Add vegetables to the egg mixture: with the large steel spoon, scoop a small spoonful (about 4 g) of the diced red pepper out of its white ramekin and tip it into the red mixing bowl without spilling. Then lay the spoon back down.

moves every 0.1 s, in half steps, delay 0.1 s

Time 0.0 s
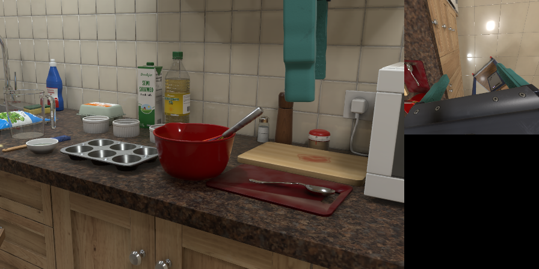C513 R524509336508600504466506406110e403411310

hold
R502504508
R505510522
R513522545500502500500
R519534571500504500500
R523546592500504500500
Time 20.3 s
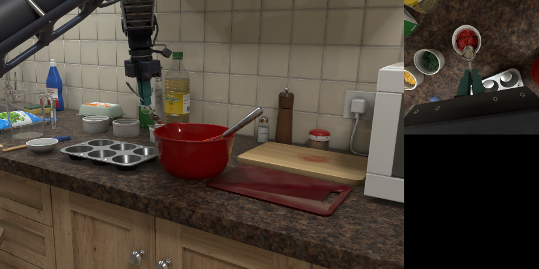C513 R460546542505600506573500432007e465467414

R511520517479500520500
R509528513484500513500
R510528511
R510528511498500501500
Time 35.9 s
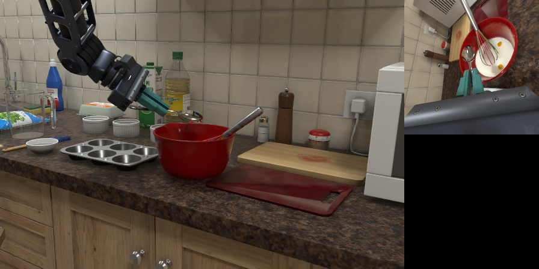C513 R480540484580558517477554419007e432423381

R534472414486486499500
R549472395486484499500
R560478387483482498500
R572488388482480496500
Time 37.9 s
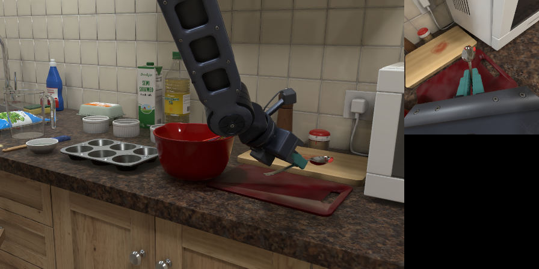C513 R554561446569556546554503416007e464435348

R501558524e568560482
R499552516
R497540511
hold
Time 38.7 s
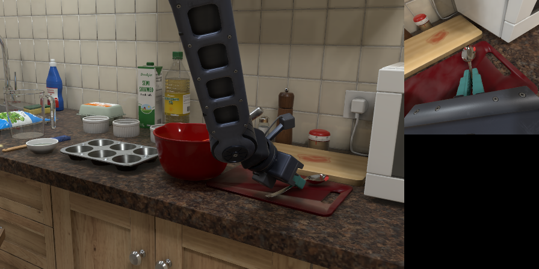C513 R554572450567556549558500419007e478447345

hold
hold
hold
hold
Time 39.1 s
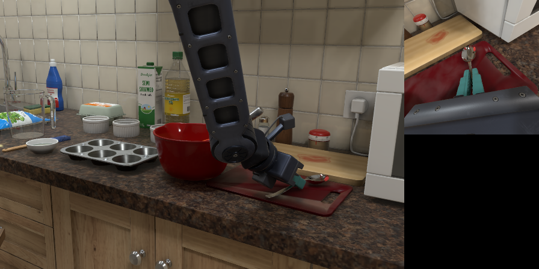C513 R554572450567556549558500419007e478447345

hold
hold
hold
hold
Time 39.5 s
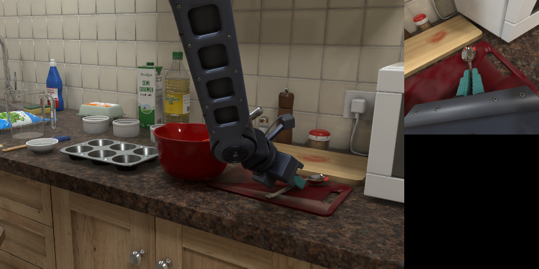C513 R554572450567556549558500419007e478447345

hold
hold
R500500500500500500524
hold
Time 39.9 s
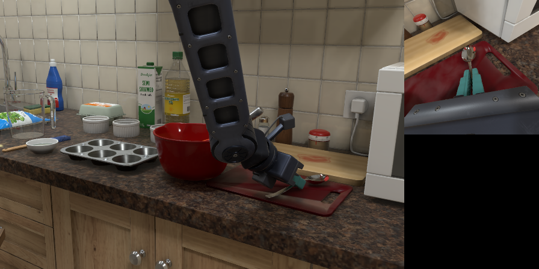C513 R554572450567556549558500419007e478447345

hold
hold
hold
hold
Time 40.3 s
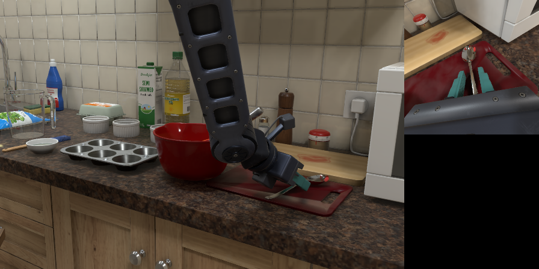C513 R554572450567556549558500419031e478447345

R500496500
R500486500e498498488
R497470499e492492477
R495448496e476474476
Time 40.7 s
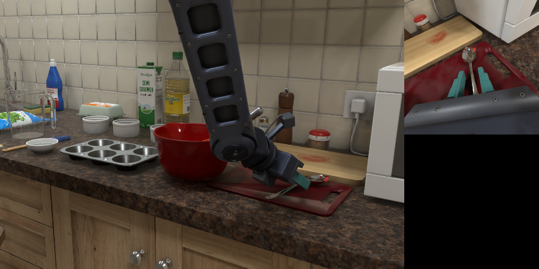C513 R554571450567556549558500419031e478447344

R489426492500500500530
R477412487
R466408477
R455418467
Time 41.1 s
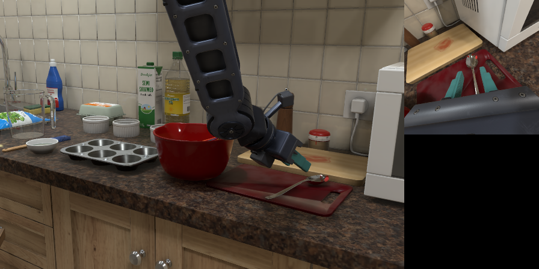C513 R552559449568555549558500419049e472441341

R449432463
R453452466
R463470472
R477486483
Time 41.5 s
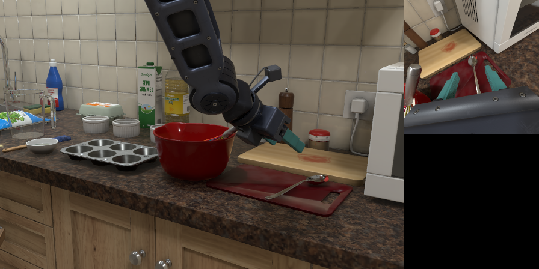C513 R543548442568556549558500419061e456429337

hold
hold
hold
hold
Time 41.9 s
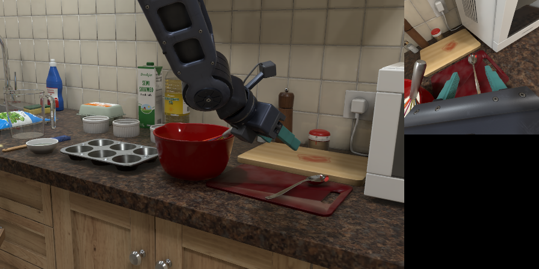C513 R542547441567556549558500419061e455428336

hold
hold
hold
hold
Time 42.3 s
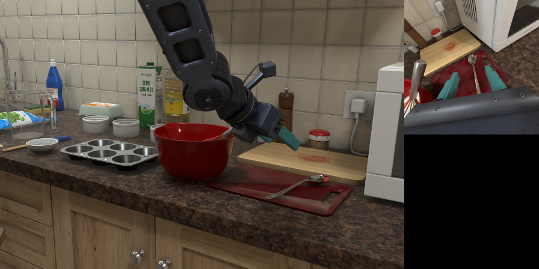C513 R542547441567556549558500419061e455428336

hold
hold
hold
hold
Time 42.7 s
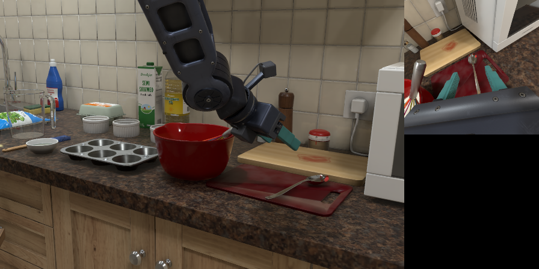C513 R542547441567556549558500419061e455428336

hold
hold
hold
hold
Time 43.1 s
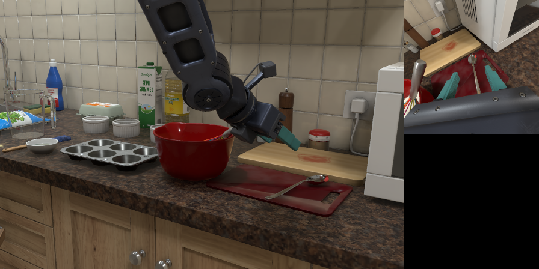C513 R542547441567556549558500419061e455428336

hold
hold
hold
hold
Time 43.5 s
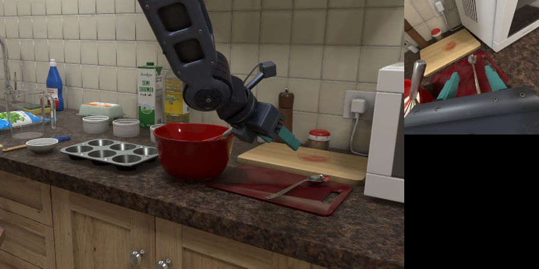C513 R542547441567556549558500419061e455428336

hold
hold
hold
hold
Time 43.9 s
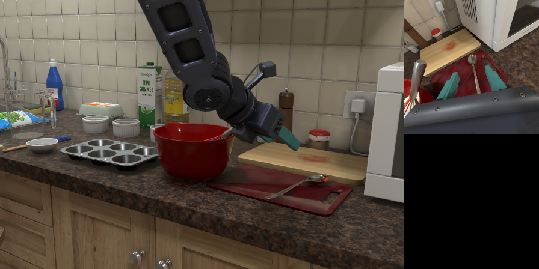C513 R542547441567556549558500419061e455428336

hold
hold
hold
hold
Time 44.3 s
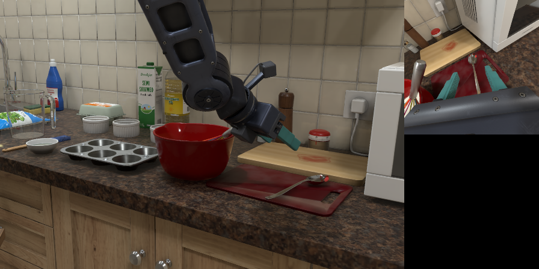C513 R542547441567556549558500419061e455428336

hold
hold
hold
hold
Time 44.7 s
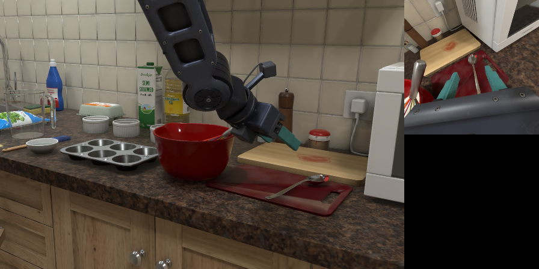C513 R542547441567556549558500419061e455428336

done
